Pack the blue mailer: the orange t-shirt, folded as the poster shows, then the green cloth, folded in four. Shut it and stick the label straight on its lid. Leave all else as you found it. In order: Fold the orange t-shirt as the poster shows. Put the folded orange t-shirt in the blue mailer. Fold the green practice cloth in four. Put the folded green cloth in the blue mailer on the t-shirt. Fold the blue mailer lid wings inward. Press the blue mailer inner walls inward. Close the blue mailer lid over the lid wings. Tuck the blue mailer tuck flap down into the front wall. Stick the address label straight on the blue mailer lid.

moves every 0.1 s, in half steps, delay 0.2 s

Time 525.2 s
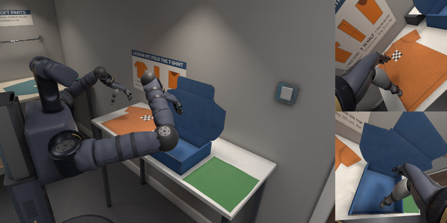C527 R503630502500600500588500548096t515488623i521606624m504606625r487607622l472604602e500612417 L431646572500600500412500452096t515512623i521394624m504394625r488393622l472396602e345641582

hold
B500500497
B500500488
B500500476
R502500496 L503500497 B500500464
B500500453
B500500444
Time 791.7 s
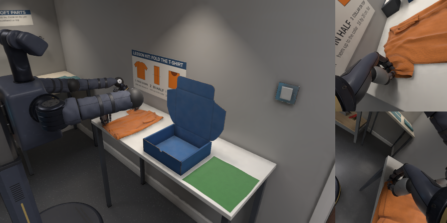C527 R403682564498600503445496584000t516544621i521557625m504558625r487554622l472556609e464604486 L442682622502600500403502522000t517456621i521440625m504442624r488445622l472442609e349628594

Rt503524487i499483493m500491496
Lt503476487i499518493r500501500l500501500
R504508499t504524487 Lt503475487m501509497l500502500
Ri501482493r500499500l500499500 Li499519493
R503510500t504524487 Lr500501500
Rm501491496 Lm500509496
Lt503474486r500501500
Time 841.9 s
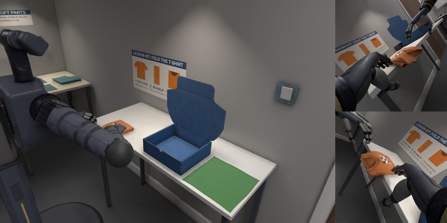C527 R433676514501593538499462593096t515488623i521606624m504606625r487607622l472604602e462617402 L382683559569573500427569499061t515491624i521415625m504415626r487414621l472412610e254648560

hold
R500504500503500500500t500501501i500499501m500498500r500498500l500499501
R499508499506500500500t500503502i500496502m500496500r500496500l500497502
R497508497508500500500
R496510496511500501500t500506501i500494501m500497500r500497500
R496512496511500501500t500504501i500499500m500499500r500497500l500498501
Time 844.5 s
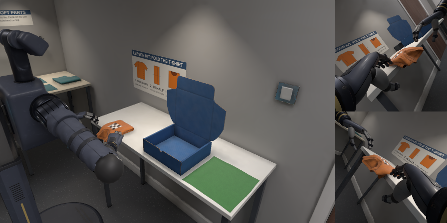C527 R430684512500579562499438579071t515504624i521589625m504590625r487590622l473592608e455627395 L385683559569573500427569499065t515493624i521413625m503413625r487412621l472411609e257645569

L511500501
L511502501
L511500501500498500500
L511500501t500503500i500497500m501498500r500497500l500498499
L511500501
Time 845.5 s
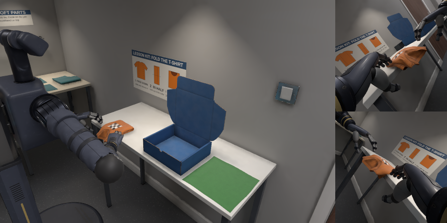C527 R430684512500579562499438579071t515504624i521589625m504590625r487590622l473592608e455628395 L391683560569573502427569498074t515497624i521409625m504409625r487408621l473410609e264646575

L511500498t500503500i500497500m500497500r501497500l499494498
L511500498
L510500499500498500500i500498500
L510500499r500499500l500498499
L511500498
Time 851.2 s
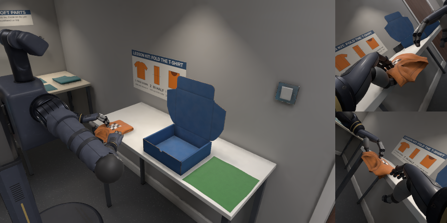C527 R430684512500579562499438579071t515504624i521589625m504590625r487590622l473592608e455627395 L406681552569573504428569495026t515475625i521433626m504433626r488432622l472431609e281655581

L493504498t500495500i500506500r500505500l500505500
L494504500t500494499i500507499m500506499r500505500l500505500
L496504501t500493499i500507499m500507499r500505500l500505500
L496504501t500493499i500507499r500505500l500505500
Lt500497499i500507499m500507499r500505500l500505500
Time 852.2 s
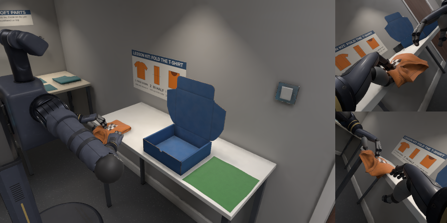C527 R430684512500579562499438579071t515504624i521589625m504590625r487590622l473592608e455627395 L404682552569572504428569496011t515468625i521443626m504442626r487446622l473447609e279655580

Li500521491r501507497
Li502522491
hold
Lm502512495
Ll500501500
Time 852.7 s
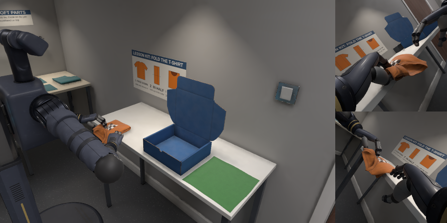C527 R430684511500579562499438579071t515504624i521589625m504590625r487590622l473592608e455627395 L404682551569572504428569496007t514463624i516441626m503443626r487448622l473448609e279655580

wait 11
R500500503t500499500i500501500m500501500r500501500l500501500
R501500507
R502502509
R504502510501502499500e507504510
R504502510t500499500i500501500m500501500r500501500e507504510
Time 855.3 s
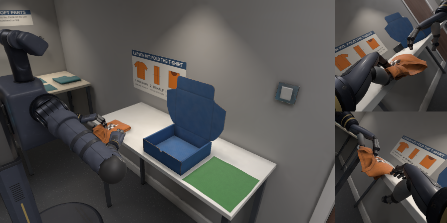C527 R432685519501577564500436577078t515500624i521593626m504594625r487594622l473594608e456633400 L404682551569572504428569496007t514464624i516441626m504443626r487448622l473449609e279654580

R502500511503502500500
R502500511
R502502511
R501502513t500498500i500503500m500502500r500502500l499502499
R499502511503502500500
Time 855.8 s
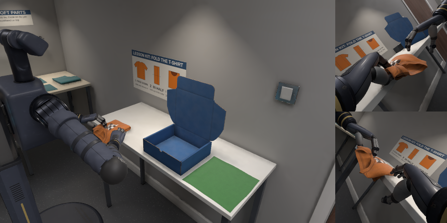C527 R432685522502576565501435576079t515500624i521594626m504594625r487595622l473595607e456636402 L404682551569572504428569496007t514464624i516441626m504443626r487448622l473449609e279654580

R499500511t500498500m500502500r500502500
R499500511
R499502511l500503499
R499502511
R501500510503502500500
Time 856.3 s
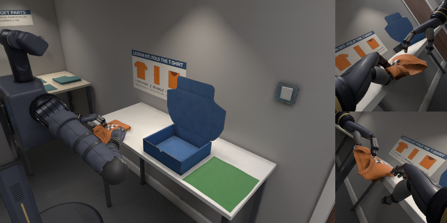C527 R432686525502575566502434575084t515497624i521597626m504596625r487597622l472595607e457638404 L404682551569572504428569496007t514463624i516441626m504443626r487448622l473449609e279654580

R501500510
R499500511t500498500i500502500m500503500r500503500l500502499
R498500513501500499500
R498500513m500502500
R497502511503502500500
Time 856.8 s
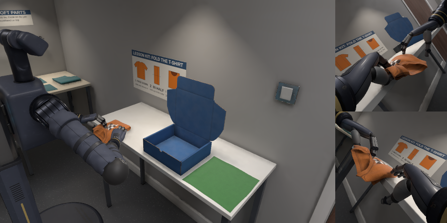C527 R432686528503574567502433574088t515496624i521598626m504598625r487599622l472599605e457641406 L404682551569572504428569496007t514463624i516441626m504443626r487448622l473449609e279654580

R497502511
R498500510
R499500511
R497502511503500500500t500499500i500501500m500501500l500501500
R495500510
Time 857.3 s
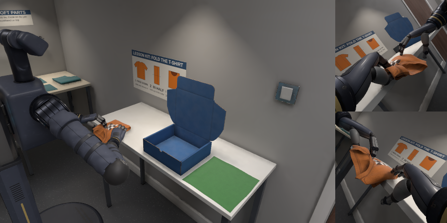C527 R431686531503573568503432573089t515495624i521599626m504599625r487600622l472599605e457643409 L404682551569572504428569496007t514463624i516441626m504443626r487448622l473449609e279654580

R495500510
R497500511
R497500511
R495500510
R495500510500502500500
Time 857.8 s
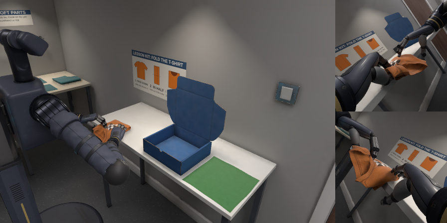C527 R430686534503572569503431572091t515494624i521600625m504600625r487600622l472598605e456646411 L404682551569572504428569496007t514463624i516441626m504443626r487448622l473449609e279654580

R497500511r500501500
R495500513
R494500511
R495500510
R495500510
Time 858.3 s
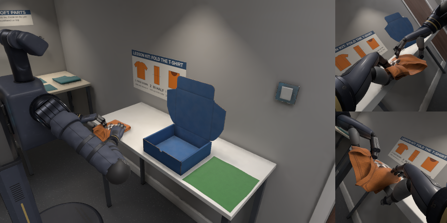C527 R429686537504572569503431572091t515494624i521600625m504600625r487600622l472598605e457648414 L404682551569572504428569496007t514463624i516441626m504443626r487448622l473449609e279654580

R495500510
R494500511
R494500511t500499500
R494500508
R494500508
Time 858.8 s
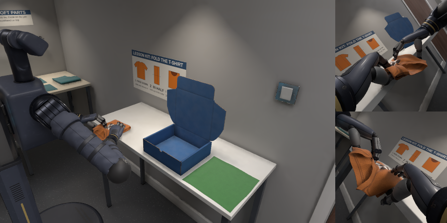C527 R427686539504572569503431572091t515494624i521600625m504600625r487600622l472598605e457649417 L404682551569572504428569496007t514463624i516441626m504443626r487448622l473449609e279654580

R492500510e505502514
R494498511
R495498510
R494500508
R492500510
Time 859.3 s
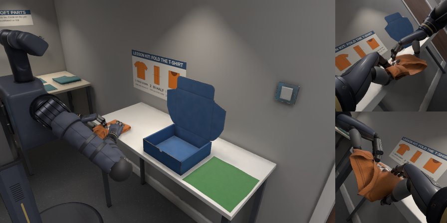C527 R426686542504572569503431572092t515493624i521600625m504600625r487600622l472598605e457650420 L404682552569572504428569496007t514463624i516441626m504443626r487448622l473449609e279655580

R492500510
R492500510
R494500508
R494500505
R497500503
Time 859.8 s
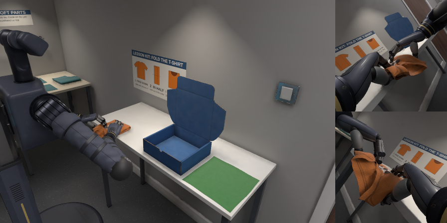C527 R424686544504572569503431572092t515493624i521600625m504600625r487600622l472598605e457652423 L404682551569572504428569496007t514463624i516441626m504443626r487448622l473449609e279655580

hold
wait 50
R499494499
R494488497t500501500r500498500l499500500
R494486497r501500500l500501499
R496486496t500502500r500498500l499500500
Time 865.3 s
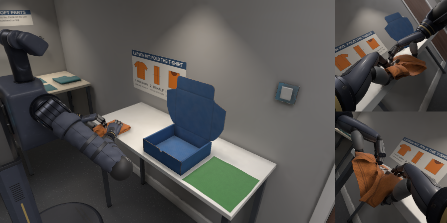C527 R423685544504572569503431572092t515493624i521600625m504600625r487600622l472598605e458651423 L404682551569572504428569496006t514463624i516441626m504443626r487448622l473449609e279655580

R496486496t500505501i500497500m500498500r500495500l500498501
R496486496t500503500m500497500r500498500l499500500
R497486497t500507501i500497501m500498500r500496500l500499500
R497486497t501516501i500493501m500496500r500497500
R499486496t500503500i500496500m500495500
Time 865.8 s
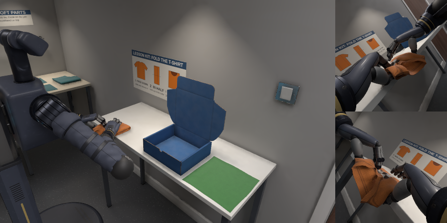C527 R422681543504572569503431572085t515497625i521597626m504598625r488596622l472595607e459650423 L404682551569572504428569496006t514463624i516441626m504443626r487448622l473449609e279655580

R500488494t500497499i500495499m500495500r500496500l500499500
R499492496t499491499i500500499m500495500r500496500
R497498494i500497499m500495500r500496500l499497501
R497502494i500496500m500495500r500495500l499499500
R499502493i500492500m500495500r500495500l499499500
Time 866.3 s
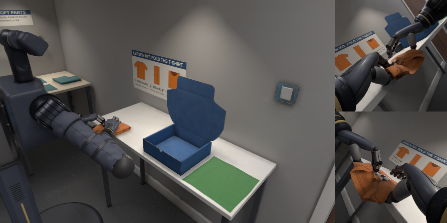C527 R421678542504572569503431572077t515499625i521591625m504591625r488591622l474588609e459648422 L404682551569572504428569496006t514463624i516441626m504443626r487448622l473449609e279655580

R499502493t500499500i500494500m500495500r500495500l499500499
R499504493i500492500m500492500r500492500l499497499
R500504494t501505501i500498500m500499500r500495500l499499498
R500504494t501516501i500494500m500498499r500496500l500498498
R500504492t500506500i500495500m500495500r500495500l500502499
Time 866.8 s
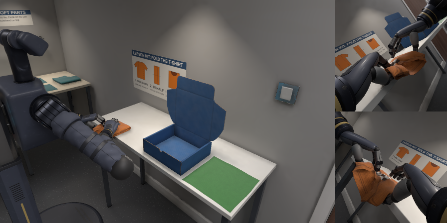C527 R421679539504572569503431572071t514496625i521581625m504582625r488582622l473582611e458648420 L404682551569572504428569496006t514463624i516441626m504443626r487448622l473449609e279655580

R500504492t500507499i500491500m500488500r500491500l500493500e500494494
R499504493t500505499i500489500m500489501r500489500l500488500e502494496
R500504494t500509499i500492500m500488500
R499506493t500511500i500495500m500495500r500494500l500490500
R499506493t500512500i500495500m500492500r500494500l500495500
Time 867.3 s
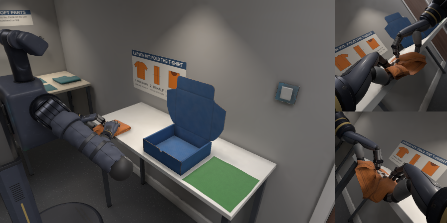C527 R421680537504572569503431572046t515509625i521570625m504571626r488570622l472572609e458647418 L404682551569572504428569496006t514463624i516441626m504443626r487448622l473449609e279654580

R500506494t500512500i500495500r500494500l500495500
R500506494t500506500i500495500m500495500r500494500l500495500
R500506494t500506500i500495500m500494500r500494500l500495500
R500506494t500506500i500495500m500494500r500494500l500495500
Rt500506500i500494500m500494500r500494500l500495500
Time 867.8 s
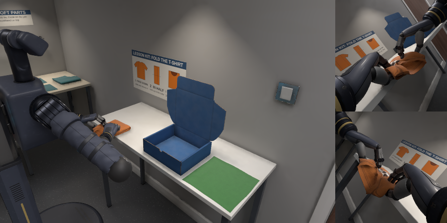C527 R421681535504572569503431572024t515524625i521563626m504562626r488562622l472563609e457647416 L404682551569572504428569496006t514463624i516441626m504443626r487448622l473449609e279654580

Rt500507500i500494500m500494500r500494500l500495500
R500500500t500507500i500494500m500493499r500494500l500494500
Rt500507500i500493500m500493499r500494499l501494500
Rt500507499i500493499m500492498r500493499l501494500
Rt500509499i500492498m500492499l501495500
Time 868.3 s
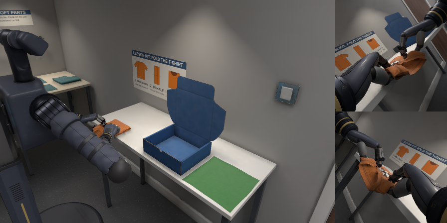C527 R421682535504572569503430572009t515531625i521555626m504555627r487553622l472555609e457647415 L404682551569572504428569496006t514463624i516441626m504443626r487448622l473449609e279654580

R500502500t500508498i500494498m500496498
Rt501522493i499488495m501493496
Rt503535485i497480491m501489493
Rt504540481i497477490m501486493
hold
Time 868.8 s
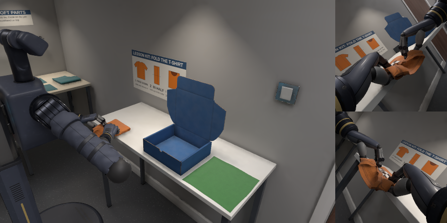C527 R421681535504572570503430572003t516534625i522553626m504552627r487549622l473549609e457647415 L404682551569572504428569496006t514463624i516441626m504443626r487448622l473449609e279654580

Ri496477489r502494497
Ri497477489
hold
Rt505539481
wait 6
R500498500 L500498500
R500490500497500500500 L501492501498500504500
R503484500496500501500 L501486501t505466483i504523491
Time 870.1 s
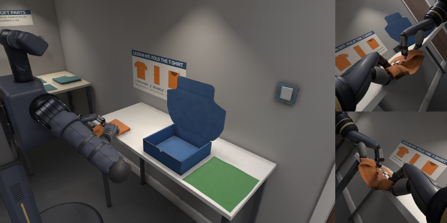C527 R421681535504572570503430572002t515535625i522552626m502552627r488549622l473549609e457647415 L404681551569572504428569496006t514463624i516441626m504443626r487448622l473449609e279654580

R504480502r500496498 L501478504500500503500
R503476503496500501500 L501474504500500506500
R503472503494500500500 L503472503
R504472504494500500500r501496498 L507474505500498506500t505465483
R505472506494500500500 L507474505500498506500
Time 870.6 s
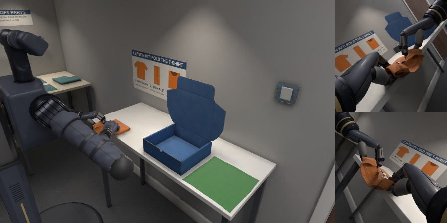C527 R421676535504574567503433574002t515535625i522552626m502551627r487547621l473549609e461643417 L404676552566575503425566496006t515463624i516442626m504444626r488450621l473449609e282649585

R508474509494500500500 L507474507500500506500m501512495
R508476509494500500500 L508474509500500506500m501512494l500501500
R508478509494500500500 L509476510500500506500i504524490
R508478509496500501500 L510480508500500506500
R508482509496500501500 L508482506500500506500e517480519
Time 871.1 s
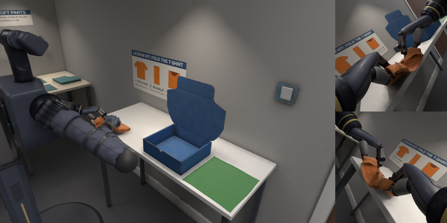C527 R423669537504578563503437578002t515535625i522552626m502551627r488546621l473549609e465637421 L406669554562578504422562495006t515463624i516442626m504444626r488450621l473449609e287644591

R507486507 L505486506e513482515
R504492504497500500500 L504492504
L501498501
hold
hold
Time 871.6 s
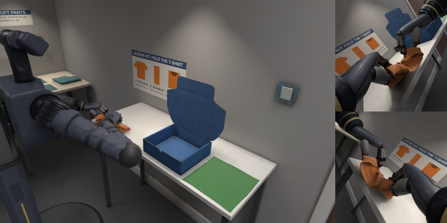C527 R425665539503580560503440580002t515535625i522552626m502551627r488546621l473549609e467634423 L408666556560580503420560495006t516463624i519442626m504444626r488450621l473450609e289641594

hold
hold
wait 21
R504490504 L505490506500500503500
R509482510497500500500 L511482512498500504500
R513476515494500500500e516470521 L515476513500500506500
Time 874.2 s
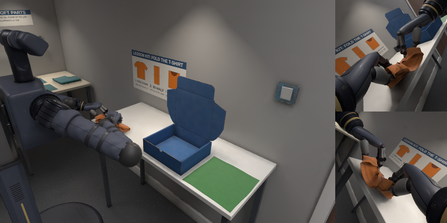C527 R425665539503580560504440580002t515535625i522552626m502551627r488546621l473549609e467634423 L408665556559581503419559495006t516464624i519442626m504444626r488450621l473450609e290640594

R515472516493500501500 L515472513500500506500
R518466516493500501500 L516466515500500506500
R518462516493500501500 L518462516501500507500
R515458516493500501500 L516458515500500508500
R515458516493500498500 L515456516500500508500
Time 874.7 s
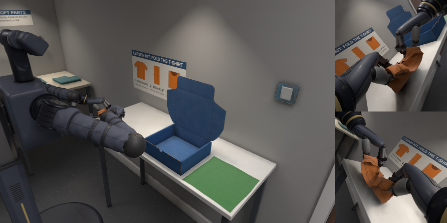C527 R429656544502584555504445583002t515534625i522552626m502551627r488546621l473549609e471625429 L412657560554584503416554495006t516464624i519442626m504444626r488450621l473450609e296633599

R515456513493500498500 L513454515500500506500
R512452513494500500500 L515454513500500506500
R512452513494500500500 L514454512500500506500
R512454513494500500500e508454515 L512454511500500506500
R511454512494502500500e508454512 L511454512500500506500
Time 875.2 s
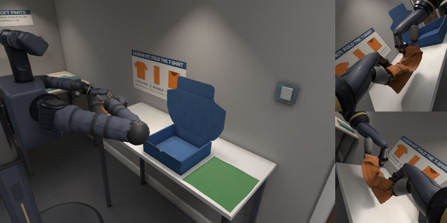C527 R433644547503587550503450587002t515534625i522552626m502551627r488546621l473549609e474614434 L416645564549587503413549495006t516464624i520442626m504444626r488450621l473450609e302624603

R509456510496502501500 L509456510500500506500e517460509
R507460507496500501500 L507458507500500506500
R507462505494500500500 L505462506
R506466503 L506468503500500503500
R503474503497500500500 L503474503500500503500
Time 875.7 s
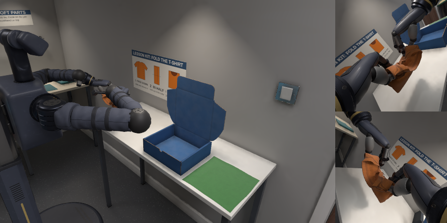C527 R436633550503589545504455589002t515534625i522552626m502551627r488546621l473549609e475604437 L419633567544590502411545495006t516464624i520442626m504444626r488451621l473450609e307614605

R501486501 L501486501
L501496501t503464482
R500498500
hold
hold
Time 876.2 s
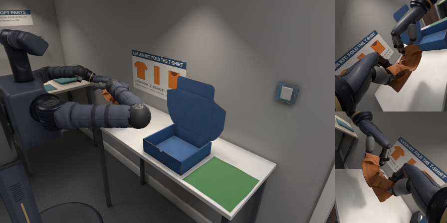C527 R436629550503590544504456590002t515534625i522552626m502551627r488545621l473549609e475601438 L419630567543590502410543495006t516464624i520442626m504444626r488451621l473450609e308612606

hold
hold
L497500500
hold
R500500500
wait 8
B500500498
B500500493
B500500486
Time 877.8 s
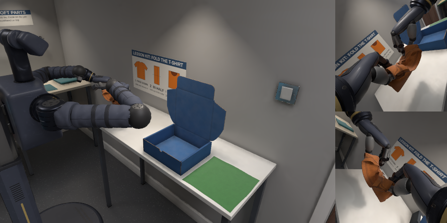C527 R436629550503590544504456590002t515534625i522552626m502551627r488545621l473549609e475601437 L419630567543590502410543495006t516464624i520442626m504444626r488451621l473450609e308612606

B500500479
L501498499501500501500 B500500473
B500500466
R501500499 L501500499 B500500460
B500500454
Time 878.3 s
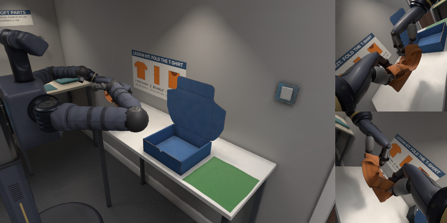C527 R441629543506590544511456589002t515534625i522552626m502551627r488545621l473549609e472601426 L426630561543590499410543502006t517464625i520442626m504445626r488451621l473450609e320612608

R502500496 Lt503464482 B500500449
B500500444
B500500439
B500500435
B500500431
